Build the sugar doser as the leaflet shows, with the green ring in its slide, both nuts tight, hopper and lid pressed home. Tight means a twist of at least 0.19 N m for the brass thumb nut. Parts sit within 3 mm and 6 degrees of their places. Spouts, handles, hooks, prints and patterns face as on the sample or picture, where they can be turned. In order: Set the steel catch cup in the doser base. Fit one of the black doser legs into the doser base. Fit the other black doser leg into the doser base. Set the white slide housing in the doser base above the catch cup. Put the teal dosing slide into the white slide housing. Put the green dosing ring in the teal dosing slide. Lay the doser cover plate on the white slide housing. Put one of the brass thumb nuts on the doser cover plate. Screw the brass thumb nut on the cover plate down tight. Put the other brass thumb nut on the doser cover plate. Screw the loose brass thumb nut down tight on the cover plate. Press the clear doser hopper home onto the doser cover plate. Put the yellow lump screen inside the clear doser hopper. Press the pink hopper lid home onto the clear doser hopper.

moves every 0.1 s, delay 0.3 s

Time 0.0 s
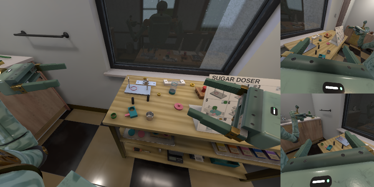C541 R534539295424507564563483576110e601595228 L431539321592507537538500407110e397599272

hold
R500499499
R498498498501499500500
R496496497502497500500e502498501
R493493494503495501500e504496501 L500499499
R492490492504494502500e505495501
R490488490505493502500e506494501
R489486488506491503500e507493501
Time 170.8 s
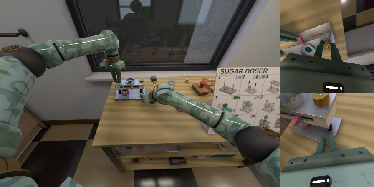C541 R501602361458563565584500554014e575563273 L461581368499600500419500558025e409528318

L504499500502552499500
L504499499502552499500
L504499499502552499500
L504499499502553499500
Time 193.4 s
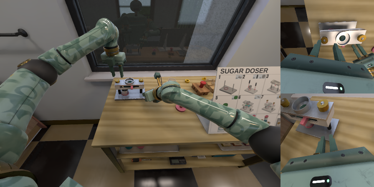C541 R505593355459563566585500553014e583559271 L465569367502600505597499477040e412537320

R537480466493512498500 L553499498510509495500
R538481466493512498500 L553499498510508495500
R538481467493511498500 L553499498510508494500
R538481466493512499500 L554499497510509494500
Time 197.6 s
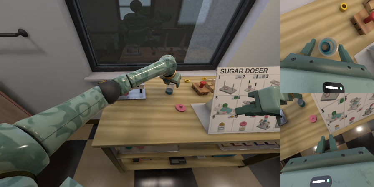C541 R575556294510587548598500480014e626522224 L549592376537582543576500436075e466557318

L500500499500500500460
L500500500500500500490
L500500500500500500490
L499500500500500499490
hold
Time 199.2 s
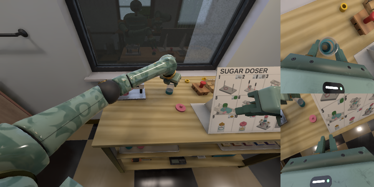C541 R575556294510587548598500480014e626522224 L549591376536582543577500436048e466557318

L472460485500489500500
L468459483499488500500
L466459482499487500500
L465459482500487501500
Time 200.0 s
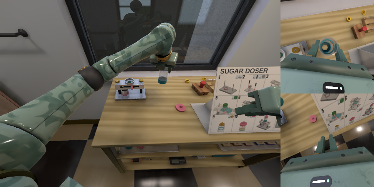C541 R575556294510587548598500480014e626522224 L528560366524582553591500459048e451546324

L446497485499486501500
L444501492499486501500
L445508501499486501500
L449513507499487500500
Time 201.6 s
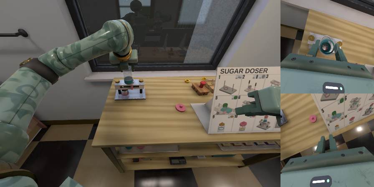C541 R575556294510587548598500479014e626522224 L480559364498582557600500505048e413537320

L500508504
L500508500
L499505499
hold
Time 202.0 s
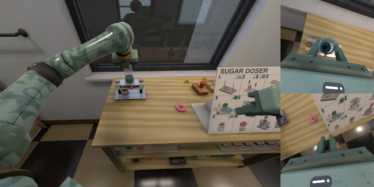C541 R575556294510587548598500480014e626522224 L480561371498581558600500504048e415540321

L500504500498500501500
hold
hold
L499503501
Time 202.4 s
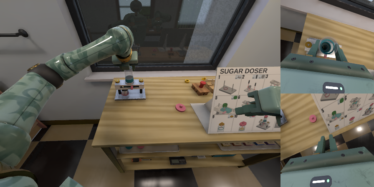C541 R575556294510587548598500480014e626522224 L480562371498580559600499504048e414542321

L498501501
hold
L500501499
L501501498
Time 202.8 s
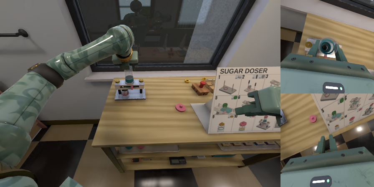C541 R575556294510587548598500480014e626522224 L480562371498581559600500504048e415542321

hold
hold
L499500500
L499500500
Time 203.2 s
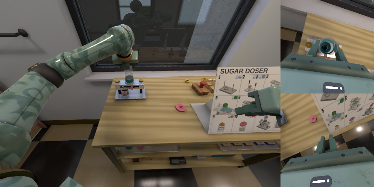C541 R575556294510587548598500480014e626522224 L480562371498581559600500504048e415541321

L499501500
hold
hold
hold
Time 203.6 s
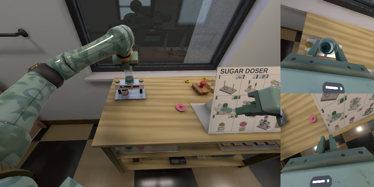C541 R575556294510587548598500480014e626522224 L480563371498581558600500504048e415542321

hold
L500500499
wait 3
L500503500
L500507500
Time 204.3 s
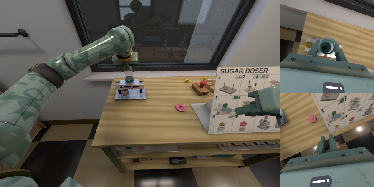C541 R575556294510587548598500480014e626522224 L480563371498581558600500504048e415542321

L499508500499500500500
L500509501
L500513503498500500500
L500517504497500500500
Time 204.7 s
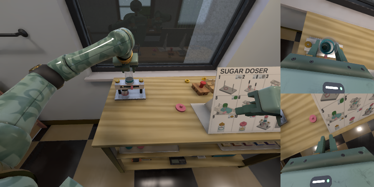C541 R575556294510587548598500480014e626522224 L480565371498581558600500504048e415543321

L500519504497500500500
L499521505496500498500
L499522505
hold
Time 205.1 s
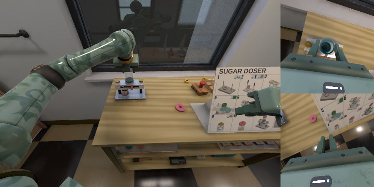C541 R575556294510587549598500480014e625522225 L480566372496581558600502504048e415543322

hold
L500514503497501498500
L501507501499501498500
L501502500500501498500
L501498499
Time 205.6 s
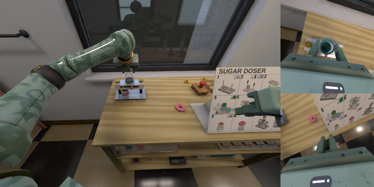C541 R575556294510587549598500480014e626522225 L480565372496581558600502504048e415543322

hold
hold
hold
L501497499
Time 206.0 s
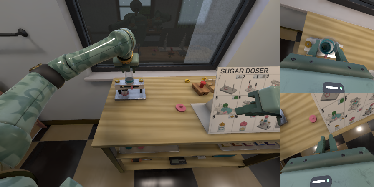C541 R575556294510587548598500479014e626522223 L480565371496581558600502504048e415542321

hold
hold
L501497499500500498524
hold
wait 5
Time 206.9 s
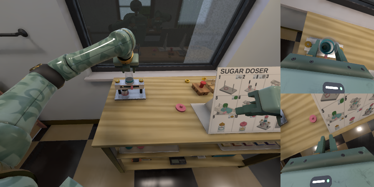C541 R575556294510587548598500480014e626522223 L480565371496581558600502504048e416542321

hold
hold
hold
L500492493
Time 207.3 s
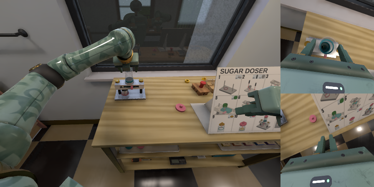C541 R575556294510587548598500480014e626522224 L480564371498581558600500504072e415542321

L500483487
L500476482
L499476478
L494483472497496500500
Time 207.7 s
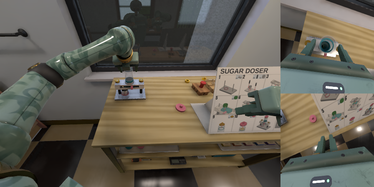C541 R575556294510587548598500480014e626522223 L480562369498581558600500504072e415541321

L488492466493491499500
L482500465491487499500
L477506468490486498500
L470510480490485497500
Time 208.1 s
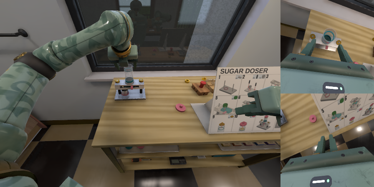C541 R575556294510587548598500480014e626522224 L479554359496583556600500508072e413532320

L463511491490485496500
L459512500490485495500
L457512504491485494500
L457512506491485494500
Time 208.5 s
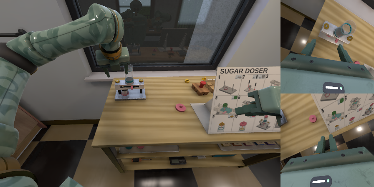C541 R575556294510587548598500480014e626522224 L467557348489590543596498529072e405525316

L458512506491485494500
L458512506492485495500
L457512506492486495500
L457511506492486494500
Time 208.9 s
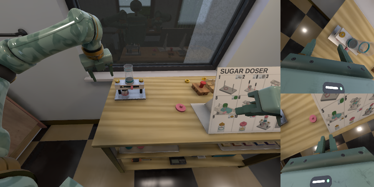C541 R575556294510587548598500480014e626522224 L449562349489596527586495551072e392529308

L459511506492485494500
L460511505492486495500
L462510505492487495500
L469508505494489496500
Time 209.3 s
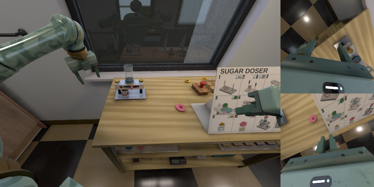C541 R575556294510587548598500480014e626522224 L430567352494599513572495569072e382533300

L477506503496492497500
L488503501498496499500
L496500500
hold
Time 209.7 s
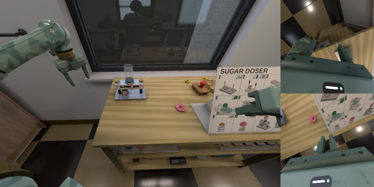C541 R575556294510587548598500480014e626522224 L416572354500600501558499581072e378535294

hold
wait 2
R500497499 L500498499
R500491499e499496499 L500492499e501496500
R499484498501500500500e498491498 L500484499e501490499
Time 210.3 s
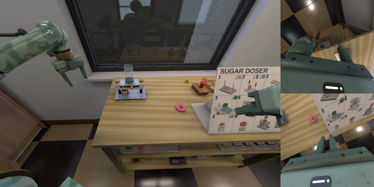C541 R575556294510587548598500480014e626522224 L413572354500600500556500583072e377535294

R499478498e497486498 L500477498e502486499
R500478498e497486498 L499477498501499500500e502486499
R500478499e496484498 L499479500e502484499
R499482500e497484497 L500482500500500500500e502483499
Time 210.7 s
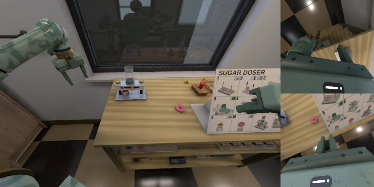C541 R576554295510586549598500479014e626523225 L414571356500600501557500582072e378536295

R500484500e497485497 L500483499e502483499
R500483500e497485497 L500482500e502483499
R500482499e497485497 L500482500e502483499
R500483499e497486497 L500483499e502484499
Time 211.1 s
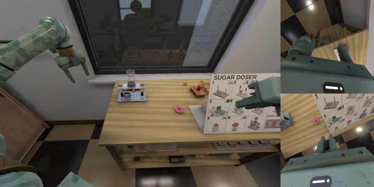C541 R577553299510587549598500479014e626524227 L415570359500600501556499583072e381537299

R500481500e497483497 L500481499e502482499
R500482500e497484498 L500482500e502483499
R500485500e497487498 L500485500e502487499
R500484500e497485498 L500484500e503484499
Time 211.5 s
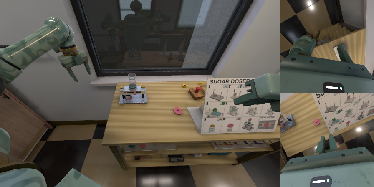C541 R578554302510587549598500479014e626526230 L417570363500600501556499583072e383538302

R500482500e497483497 L500482500e503480499
R500484500e497484497 L500484500500500500500e503480499
R501490500 L500490500499500500500e502487499
R500497500 L501497500
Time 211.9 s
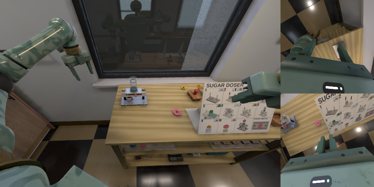C541 R580555306510587549598500480014e626527232 L418571366500600501556499583072e385539305

R500500501
L500499500
R500498499500500500500
hold
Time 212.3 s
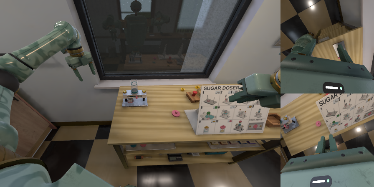C541 R581557308510587549598500480014e626528233 L419574368500600500556500583072e387539307

L500499500
B502497497
B505493493
B508490490
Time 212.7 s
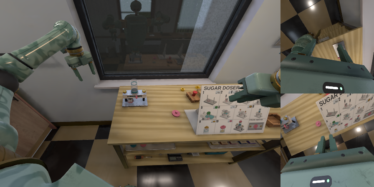C541 R581557308510587549598500480014e626528233 L419573368500600500556500583072e387539307

B511486486
B515482482
B517478479
B519475476
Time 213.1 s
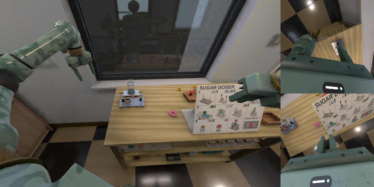C541 R581557308510587549598500479014e625528234 L419573369500600500556500583072e386539306

B521473473
B523471471
B524469469
B525467468
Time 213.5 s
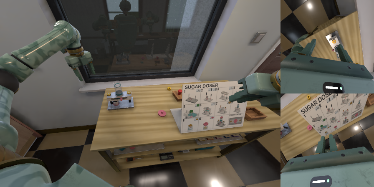C541 R581557308510587549598500479014e624528234 L419573368500600500556500583072e384539305

B526466467
B526465466
B525466466
B525467467
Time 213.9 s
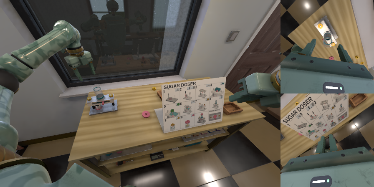C541 R581557308510587549598500480014e624528234 L419573368500600500556500583072e384539305

B525467468
B524469470
B522471472
B520473474
